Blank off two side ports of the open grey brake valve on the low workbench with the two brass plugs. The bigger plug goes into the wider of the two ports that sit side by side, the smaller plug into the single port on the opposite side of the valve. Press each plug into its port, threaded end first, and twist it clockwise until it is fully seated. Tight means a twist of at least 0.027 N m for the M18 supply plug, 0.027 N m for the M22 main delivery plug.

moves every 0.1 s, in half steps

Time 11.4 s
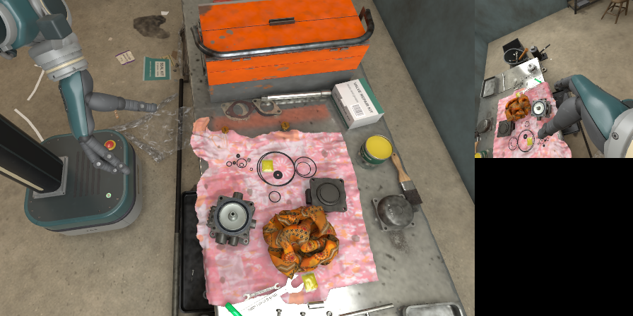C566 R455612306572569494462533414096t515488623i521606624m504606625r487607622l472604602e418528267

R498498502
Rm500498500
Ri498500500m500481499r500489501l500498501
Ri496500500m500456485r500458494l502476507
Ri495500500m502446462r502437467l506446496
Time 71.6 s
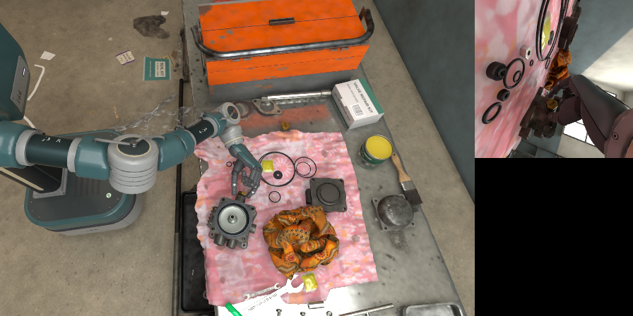C566 R504701311475541412596500473013t503527625i527566625m506545575r490541567l479540560e445637306

Rt498508499i503492499
Rt505509499i497491498
Rt507509499i494491498
Rt508506500i495494499
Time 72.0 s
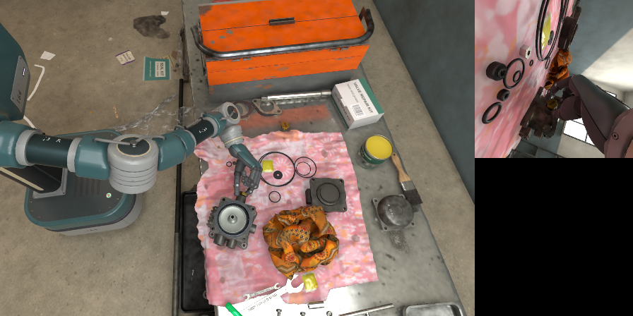C566 R504701311475541412596500473002t501535625i530558625m506545575r490541567l479540560e445637306

Rt508505500
Rt508504499i495495498
Rt509504499i494495498
Rt510504498i493495497
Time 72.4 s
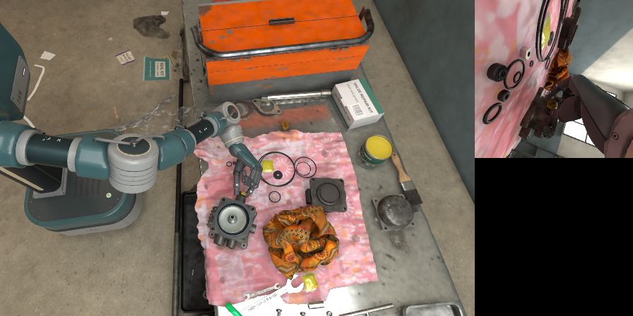C566 R504701311476541412596500473005t505533625i526561626m506545575r490541567l479540560e445637306

Rt510505498i493495497
Rt510506498i494494497
Rt509507498i495493498
Rt507508498
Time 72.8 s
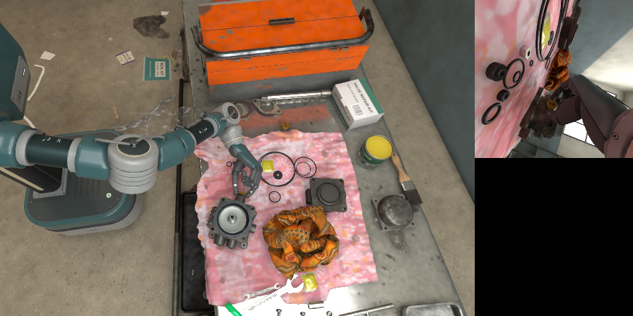C566 R504701311475541412596500473010t513530625i518564625m506545575r490541567l479540560e445637306

Rt503498500i498501500
Rt501495500i499504500
Rt500495500i499505500
Rt495496500i504503500
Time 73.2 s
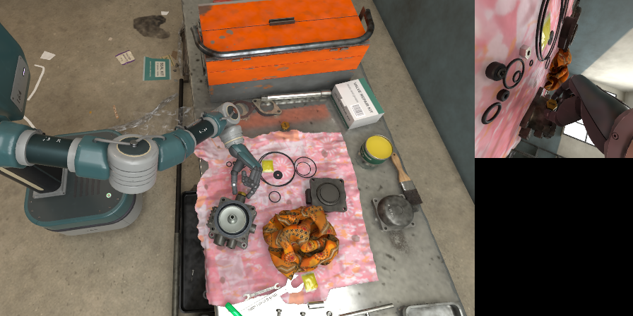C566 R504701311475541412596500473016t517526625i515568625m506545575r490541567l479540560e445637306

Rt488500500i510499500
Rt484505500i515495500
Rt486508500i512492500
Rt494509499i505492499
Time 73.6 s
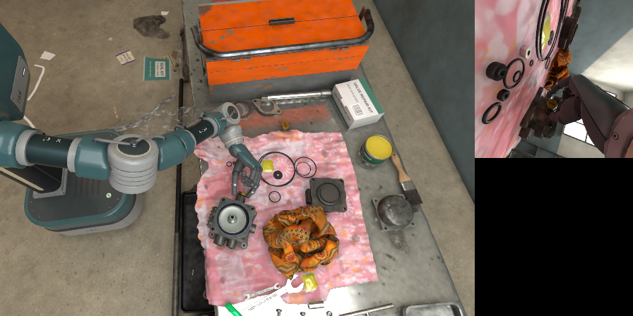C566 R504701311475541412596500473011t500528625i530564626m506545575r490541567l479540560e445637306

Rt502509499i498492498
Rt508510499i495491498
Rt509506500
Ri496495499
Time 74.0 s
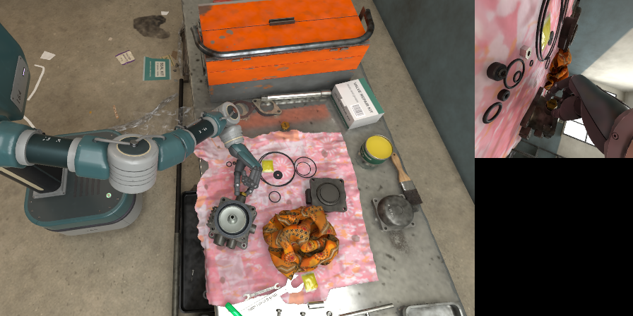C566 R504701311475541412596500473001t501535624i529558625m506545575r490541567l479540560e445637306

Rt507504500
Rt507504499i495496498
Rt508505499
Rt508505499i495496498
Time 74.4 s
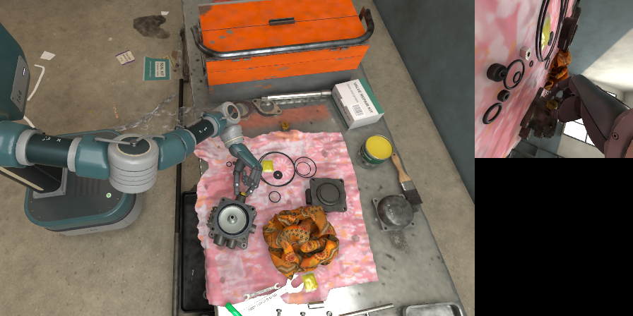C566 R504701311476541412596500473005t504533625i526560625m506545575r490541567l479540560e445637306

Rt508505499
Ri496495498
Rt507506499
Rt501499500i498501500
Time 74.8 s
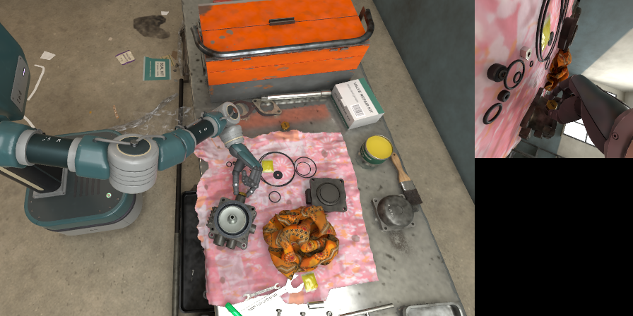C566 R504701311476541412596500473008t509531625i522563625m506545575r490541567l479540560e445637306

Rt499497500i500503500
Rt498495500i502504500
Rt497497500i503502500
Rt494500500i505500500
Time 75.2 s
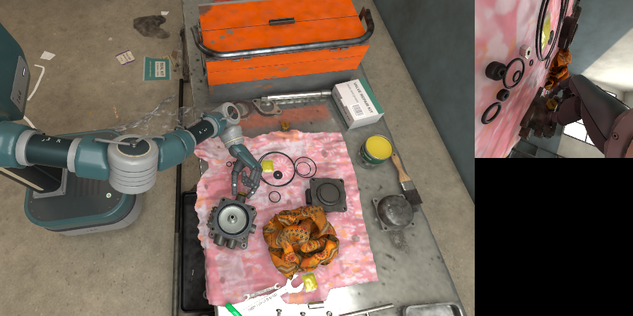C566 R504701311475541412596500473014t507527625i523567625m506545575r490541567l479540560e445637306

Rt493504500i507496500
Rt493506500i507495500
R498498500t496506499i503494499
Rt502507499i499494499
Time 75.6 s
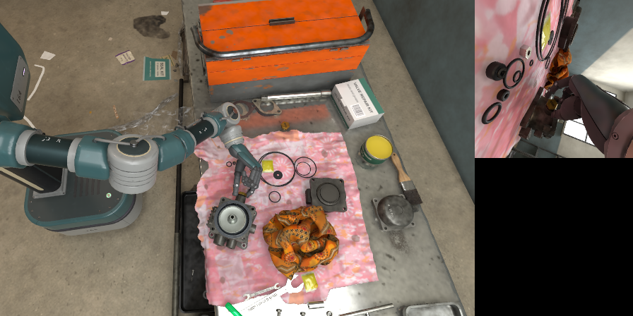C566 R503701311475541412596500473007t498532625i532562625m506545575r490541567l479540560e445637306

Rt506508499i495492498
Rt507508499i494491498
Rt508506500i495493498
Ri497496499
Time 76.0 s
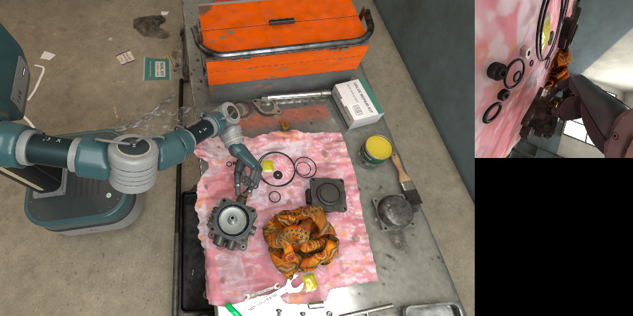C566 R504701311476541412596500473000t504538624i527554624m506545575r490541567l479540560e445637306

R498500500t504502500
hold
hold
Rt502502500
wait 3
Rt495496500i502505501
R498498498t493494500i505508501
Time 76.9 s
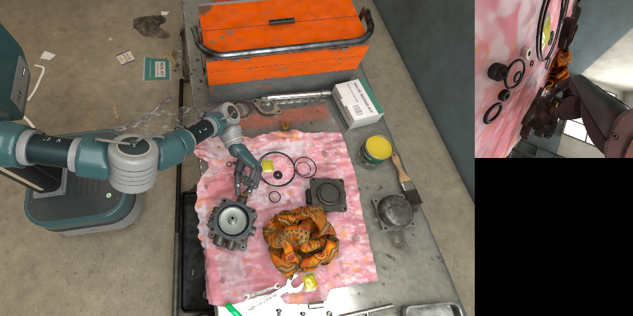C566 R503701311475541412596500473000t505536625i527555624m506545575r490541567l479540560e445637306

R498498500t493494500
Ri503503500
Rt498500499i502500500
Rt498502499
Rt499502500i500498500
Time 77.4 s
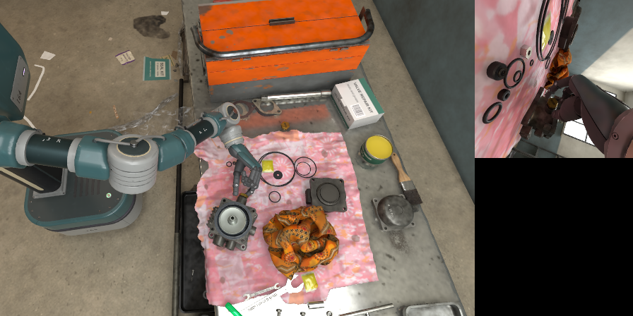C566 R503701311475541412596500473006t498532624i532562625m506545575r490541567l479540560e445637306

Rt502503500i498496499
Rt506506500i496493499
Rt508508499i494492498
Rt507504500
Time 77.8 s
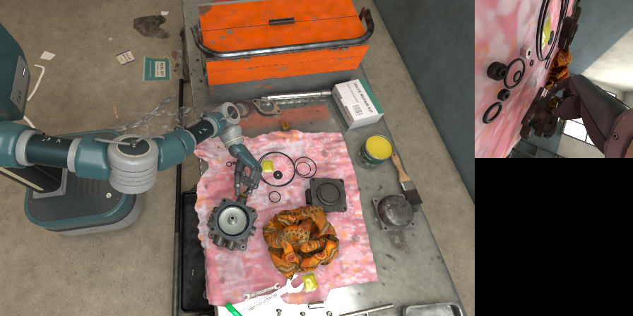C566 R503701311475541412596500473000t503538624i528555624m506545575r490541567l479540560e445637306

hold
Ri499499500
R500498500
Rt502502500
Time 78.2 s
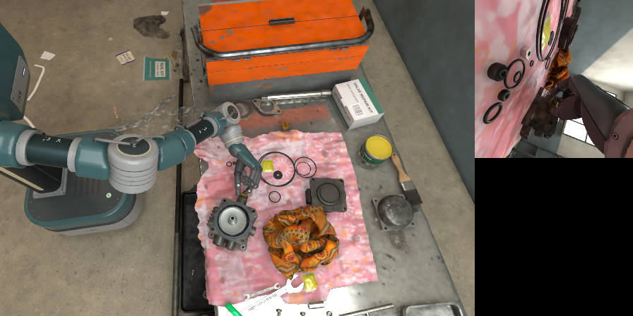C566 R504701311475541412596500473000t506538625i526554624m506545575r490541567l479540560e445637306

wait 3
Rt502501500
Rt500503499
Rt497499499i501502500
Rt493495500i505506501
Rt493493500i505508501
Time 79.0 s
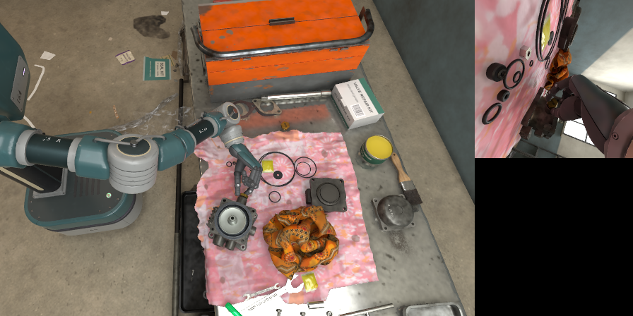C566 R504701311475541412596500473002t501535625i529558625m506545575r490541567l479540560e445637306

Rt498492500i500508501
Rt506492500i493508500
Rt513493500i488507500
Rt513495500i488504500
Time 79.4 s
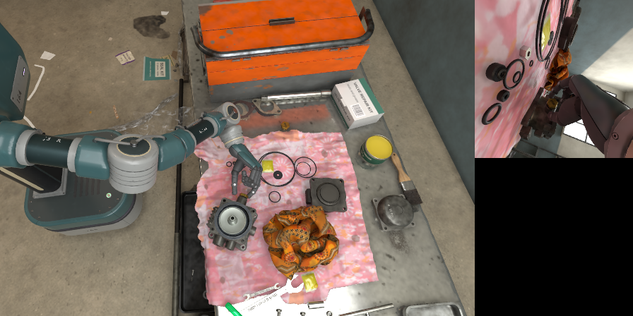C566 R504701311475541412596500473016t509526625i521569625m506545575r490541567l479540560e445637306

Rt499501500i501499500
Rt502499500i497500500m500499500
Rt503499500r500499499l500499500
hold
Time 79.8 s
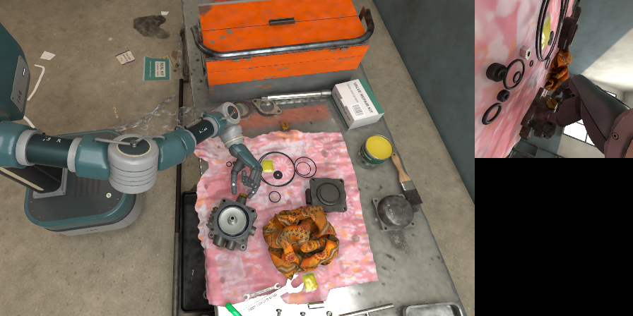C566 R504701311475541412596500473017t513525625i517570625m506544575r490541566l479540560e445637306

Ri497499500
Ri497499500
R502498498500504500500
R510496496500512500500i499498500
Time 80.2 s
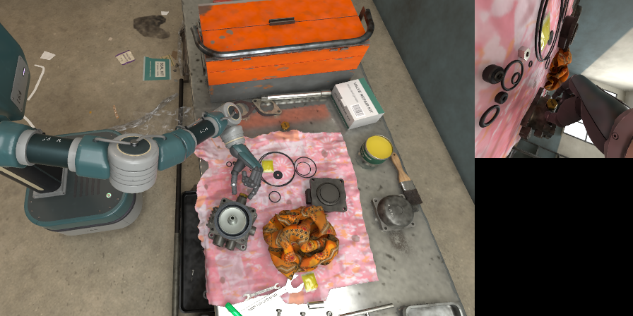C566 R504701311475541412596500472018t514524625i514571626m506544574r490540566l478539560e445638306

R508496494500514500500
R502498494i500499500
Ri501500500
hold
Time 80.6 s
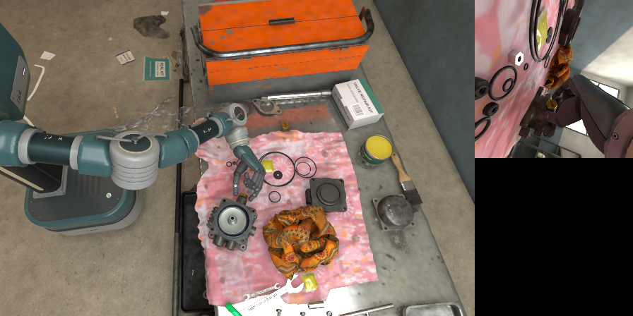C566 R505701309469541414594500466018t514524625i515570626m506544574r490540566l478539560e445639309

hold
Rt501505500i500495500
Rt501506500i500494500
Rt500506500i500493500
R498498500t500503500
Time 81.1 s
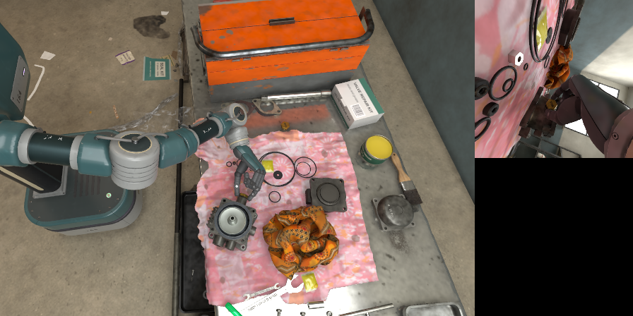C566 R505701309469541414594500466011t515528625i515565626m506544574r490540566l478539560e445639309

Rt500505498i500494498m500500499l500500499
Ri501494498m500500497r500500498l501500497
Rr500500497
Rm500500497l501500497
